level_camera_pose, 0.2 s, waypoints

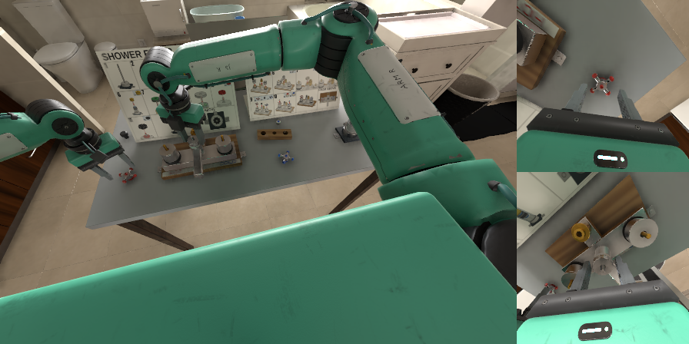R -204 405 377, 0 100 0, 97 0 -24, 46. L -449 472 304, 0 100 0, -74 0 -67, 59. Base. Camera 526, 0 85 53, 100 0 0
R449601344500600500597500476046 L388618326500600500426500433059 B500500500

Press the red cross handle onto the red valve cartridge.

R449601344500600500597500526052
